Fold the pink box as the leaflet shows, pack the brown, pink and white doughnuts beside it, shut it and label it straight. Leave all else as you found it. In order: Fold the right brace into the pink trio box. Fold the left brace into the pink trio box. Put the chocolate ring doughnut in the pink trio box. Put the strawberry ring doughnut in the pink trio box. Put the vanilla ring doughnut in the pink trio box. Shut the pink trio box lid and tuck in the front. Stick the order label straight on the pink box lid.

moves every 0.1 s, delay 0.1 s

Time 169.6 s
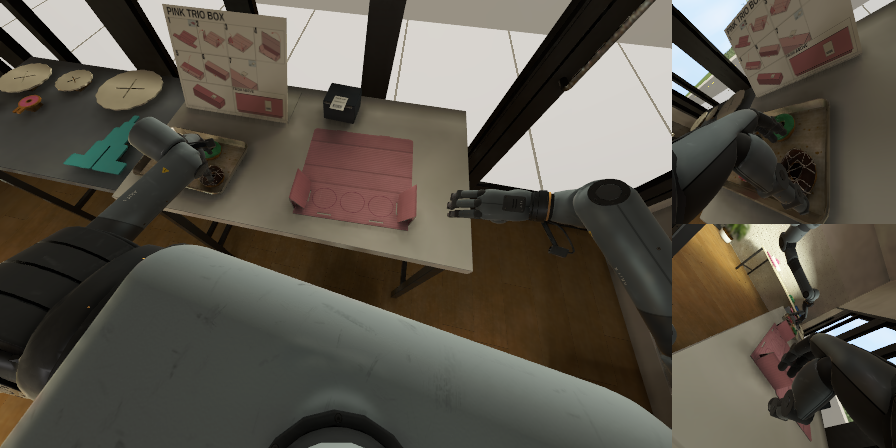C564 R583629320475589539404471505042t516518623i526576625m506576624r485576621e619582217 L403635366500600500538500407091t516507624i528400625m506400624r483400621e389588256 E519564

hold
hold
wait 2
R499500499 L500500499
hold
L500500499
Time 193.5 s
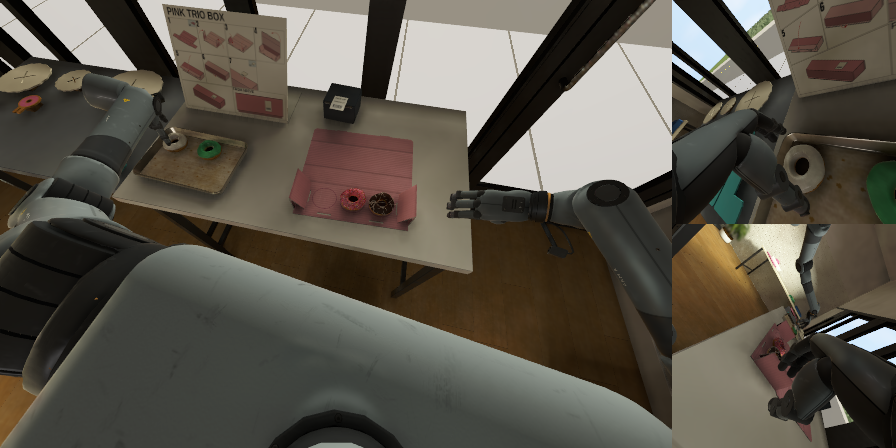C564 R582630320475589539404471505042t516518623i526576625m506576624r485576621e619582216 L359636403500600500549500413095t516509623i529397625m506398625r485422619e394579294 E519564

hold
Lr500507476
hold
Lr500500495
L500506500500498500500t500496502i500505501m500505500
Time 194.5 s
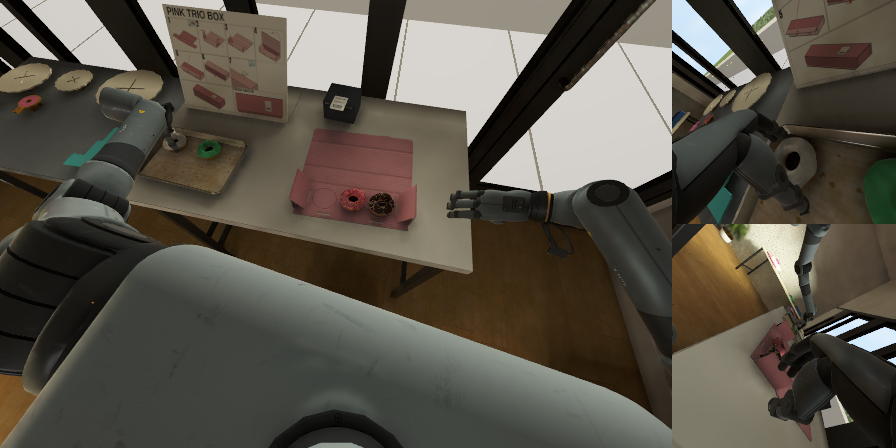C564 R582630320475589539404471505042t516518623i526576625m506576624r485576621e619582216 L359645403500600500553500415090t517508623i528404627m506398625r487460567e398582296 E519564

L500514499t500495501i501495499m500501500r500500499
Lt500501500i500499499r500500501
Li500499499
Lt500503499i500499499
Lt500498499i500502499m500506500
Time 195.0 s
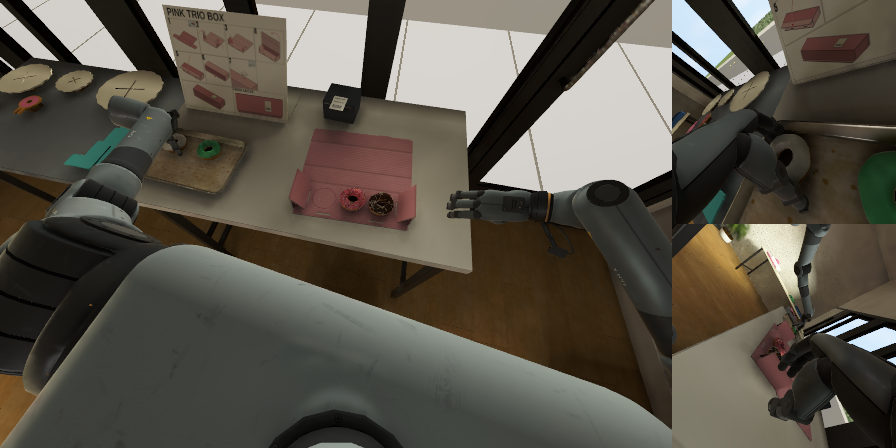C564 R582630320475589539404471505042t516518623i526576625m506576624r485576621e618583217 L359649403499600501553501415089t517506624i528401625m506400625r487460566e399584298 E519564

Lt500492500i499509500m500511500
Lt500488500i499512500m500512500
L499501500t500488500i499511500m500510500
Lt500496500i500505500m500505500
Lt500496500i500504500m500504500
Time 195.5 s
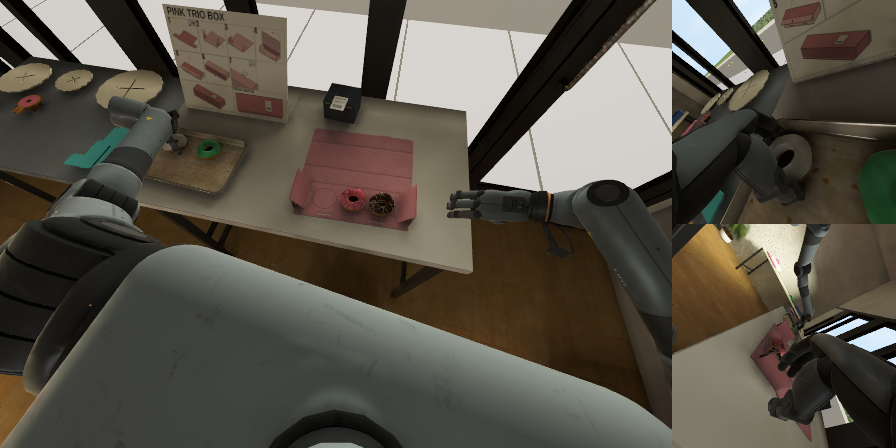C564 R582630320475589539404471505042t516518623i526576625m506576624r485576621e619582216 L359649403500600500553500415064t517494624i527413625m506413625r487460567e400584298 E519564

Li500501500m500501500
Lt500496500i500502500m500501500r500500498
Lt500496500i500502500m500502500r500500497
L500499500
Lt500497500i500502500m500503500r500500497
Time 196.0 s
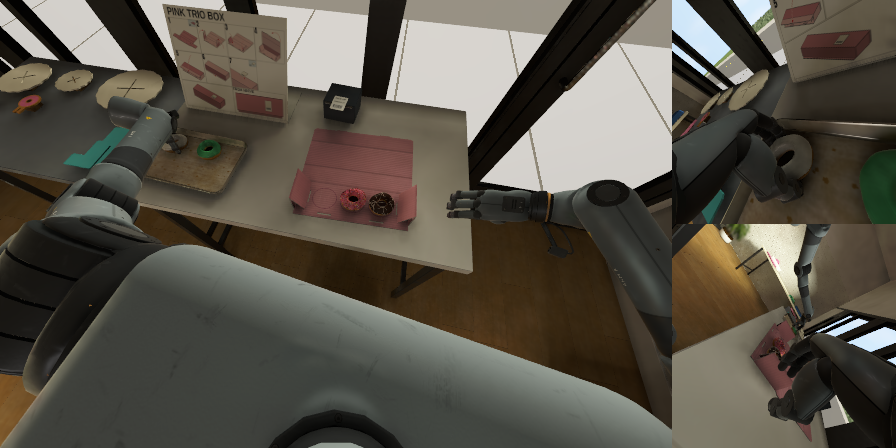C564 R582630320475589539404471505042t516518623i526576625m506576624r485576621e619582216 L359649403500600500553500415059t517491624i527416625m506416625r487460564e400584298 E519564

Lt500497500i500503500
Lr500499498
Lm500502500
Lr500500501
hold
Lr500500502
Li500501500
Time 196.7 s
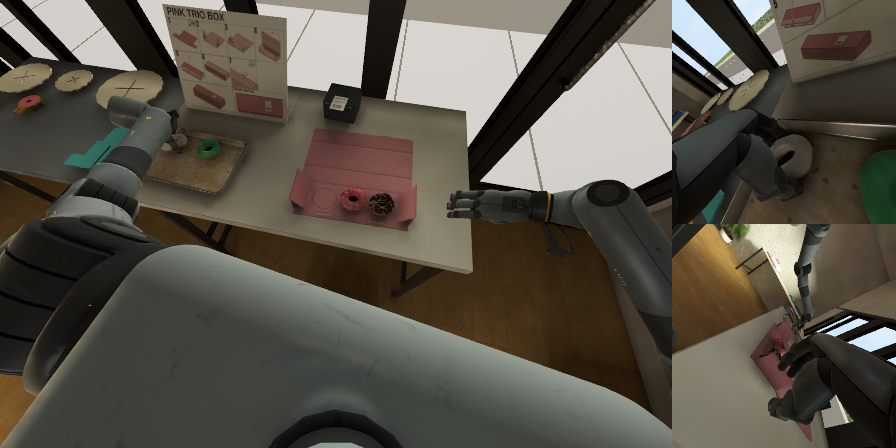C564 R582630320475589539404471505042t516518623i526576625m506576624r485576621e619582216 L359649403500600500553500415054t517489624i527418625m506418625r487459563e400584298 E519564

Lr500500502
L500499499
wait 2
L500499500
hold
L500497500r500500501
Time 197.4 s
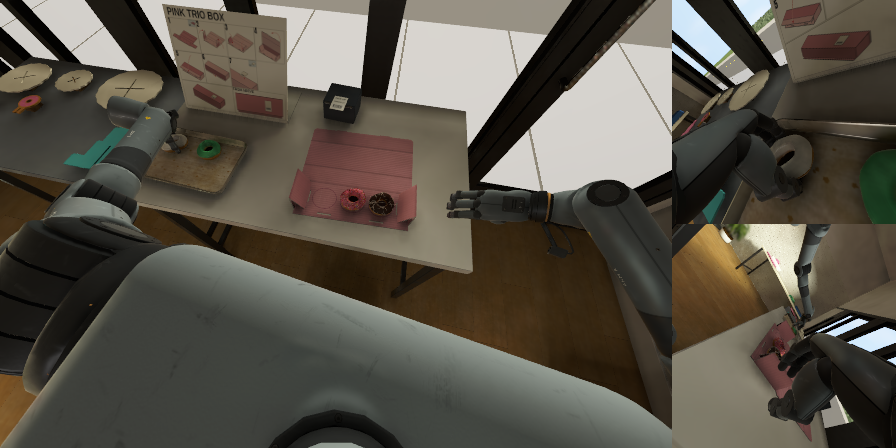C564 R582630320475589539404471505042t516518623i526576625m506576624r485576621e619582216 L359649402500600500553500415054t517489624i527419625m506419625r487459565e399584298 E519564

L500486500
L500474500
L500468499
L500470499
L500481500
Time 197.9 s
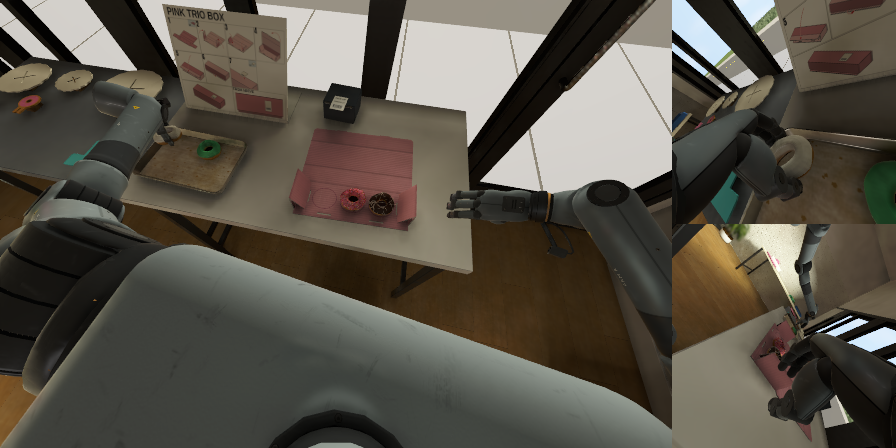C564 R582630320475589539404471505042t516518623i526576625m506576624r485576621e619582216 L359638402500600500553500415054t517489624i527419625m506419625r487459566e396581295 E519564

hold
hold
hold
L521498491500503500500
L543496483500505500500e485503469
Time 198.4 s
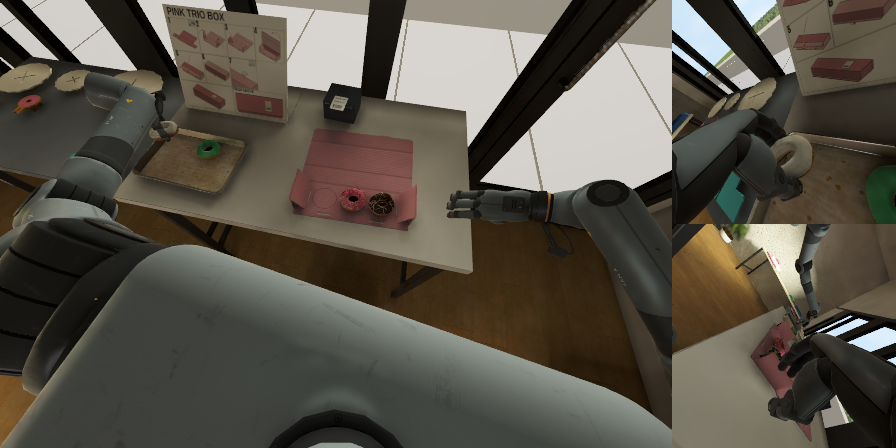C564 R582630320475589539404471505042t516518623i526576625m506576624r485576621e619583216 L360635402500600500553500415054t517489624i527419625m506419625r487459566e395580294 E519564

L551496478500506500500
L552496478500506500500
L551497479500506500500
L551498480500506500500
L551498479499507499500
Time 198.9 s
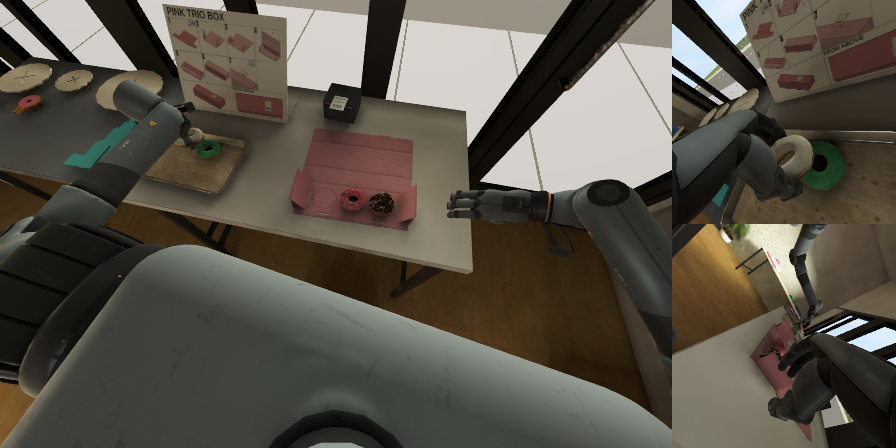C564 R582629320475589539404471505042t516518623i526576625m506576624r485576621e619582216 L387633391499600501543501410054t517489624i527419625m506419625r487459566e389582279 E519564

L551497479499507499500
L551496479499506499500e499503489
L550497479500506500500
L551497480500506500500
L551497479499506499500
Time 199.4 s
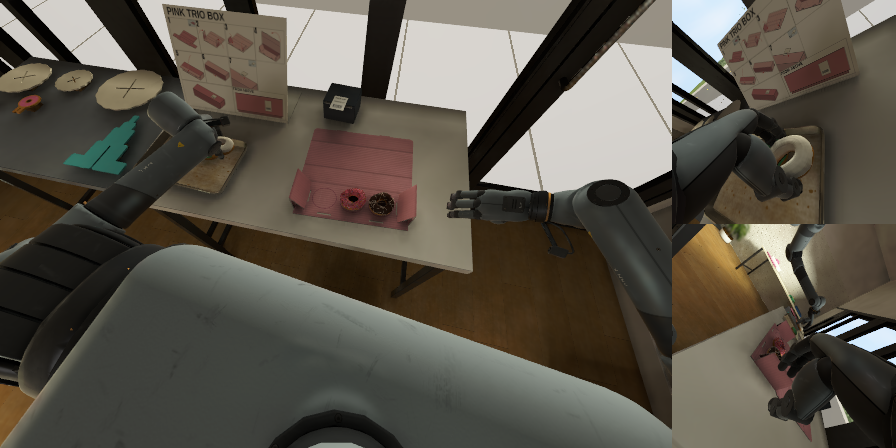C564 R582629320475589539404471505042t516518623i526576625m506576624r485576621e619582216 L414631380499600501533501405054t517489624i527419625m506419625r487459566e389585272 E519564

L551497479499506499500
L550497480500506500500e504505502
L550496480500506500500e504504505
L549497480499507500500
L550498479499507499500
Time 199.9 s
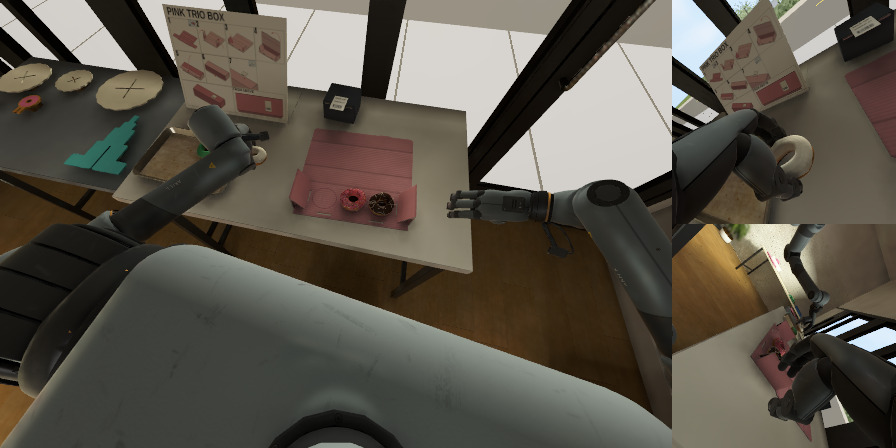C564 R582629320475589539404471505042t516518623i526576625m506576624r485576621e619582216 L441629368500600500522500402054t517489624i527419625m506419625r487459566e391589272 E519564

L551497479500506499500
L551497480500506500500
L551499480499506500500
L550500480498506500500e519512519
L550502480498506500500e521513519
